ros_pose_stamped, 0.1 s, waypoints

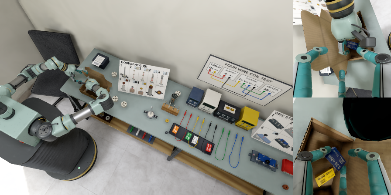R 563 -79 85, 36 50 -79, 93 -18 31, 56, tips 0 -41 147, 22 13 143, -34 23 147. L 546 -40 203, 36 -50 -79, -93 -19 -31, 84, tips 0 50 146, 43 -25 147, -43 -25 147. Base. Camera 8 -820 1442, 43 16 -89, 44 -90 5
right_pose: {position: {x: 0.5626, y: -0.0791, z: 0.0852}, orientation: {x: -0.699, y: -0.638, z: -0.316, w: 0.068}}
right_gripper: {position: 0.0555}
right_thumb: {thumb_x: 0.0000, thumb_y: -0.0409, thumb_z: 0.1466}
right_index: {index_x: 0.0222, index_y: 0.0128, index_z: 0.1433}
right_middle: {middle_x: -0.0335, middle_y: 0.0233, middle_z: 0.1468}
left_pose: {position: {x: 0.5463, y: -0.0403, z: 0.2025}, orientation: {x: 0.703, y: -0.633, z: 0.318, w: 0.069}}
left_gripper: {position: 0.0840}
left_thumb: {thumb_x: 0.0000, thumb_y: 0.0503, thumb_z: 0.1465}
left_index: {index_x: 0.0430, index_y: -0.0248, index_z: 0.1466}
left_middle: {middle_x: -0.0431, middle_y: -0.0254, middle_z: 0.1470}
base: {forward: 0.0000, left: 0.0000, turn_left: 0.000}

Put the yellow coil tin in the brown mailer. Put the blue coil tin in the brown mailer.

right_pose: {position: {x: 0.5643, y: -0.0751, z: 0.0645}, orientation: {x: -0.705, y: -0.631, z: -0.317, w: 0.065}}
right_gripper: {position: 0.0341}
right_thumb: {thumb_x: 0.0000, thumb_y: -0.0289, thumb_z: 0.1441}
right_index: {index_x: 0.0207, index_y: 0.0121, index_z: 0.1428}
right_middle: {middle_x: -0.0224, middle_y: 0.0095, middle_z: 0.1428}
left_pose: {position: {x: 0.5465, y: -0.0404, z: 0.2024}, orientation: {x: 0.704, y: -0.631, z: 0.320, w: 0.064}}
left_gripper: {position: 0.0835}
left_thumb: {thumb_x: 0.0000, thumb_y: 0.0505, thumb_z: 0.1468}
left_index: {index_x: 0.0433, index_y: -0.0249, index_z: 0.1466}
left_middle: {middle_x: -0.0435, middle_y: -0.0256, middle_z: 0.1470}
base: {forward: 0.0004, left: 0.0003, turn_left: 0.000}
